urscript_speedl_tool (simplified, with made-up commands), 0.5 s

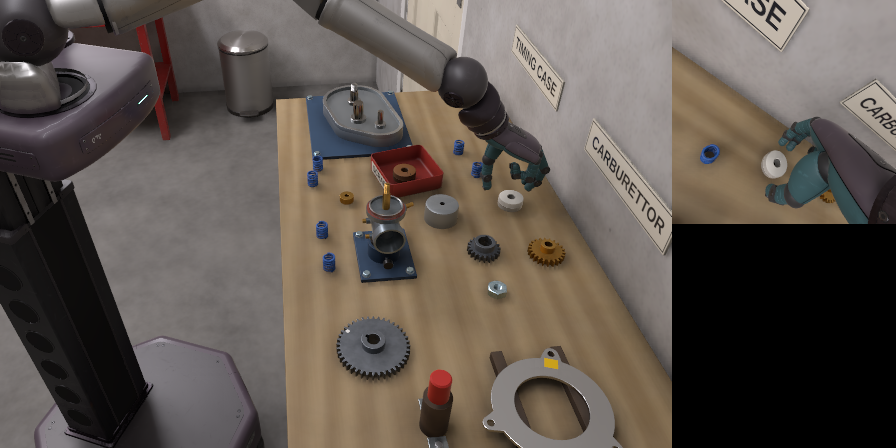R 297 638 860, -1 100 0, 100 1 6, 57, tips 15 11 125, 24 83 126, 7 83 126, -10 40 66, -22 39 59. Base. Camera 687, -1 65 76, 100 2 0

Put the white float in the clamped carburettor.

speedl(in_tool([-0.003, 0.006, 0.007, 0.00, 0.00, 0.03]), a=5)
rq_move(103)
set_thumb([0.000, 0.000, 0.000])
set_index([0.000, 0.000, 0.000])
set_middle([0.000, 0.000, 0.000])
set_ring([0.000, 0.000, 0.000])
set_little([0.000, 0.000, 0.000])
set_base([0.000, 0.000, 0.000])
